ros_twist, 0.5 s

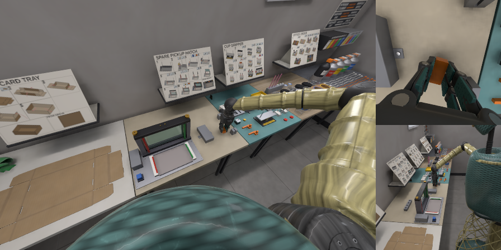R 677 -396 40, 1 0 -100, -4 -100 0, 25. Base. Head -11 48. Camera 128 -16 764, 65 -13 -75, -19 -98 0

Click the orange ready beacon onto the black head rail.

twist: {linear: {x: 0.000, y: -0.001, z: 0.027}, angular: {x: 0.00, y: 0.00, z: 0.00}}
gripper: {position: 0.014}
cmd_vel: {linear: {x: 0.000, y: 0.000}, angular: {z: 0.000}}
head: {pan: 0.00, tilt: 0.00}
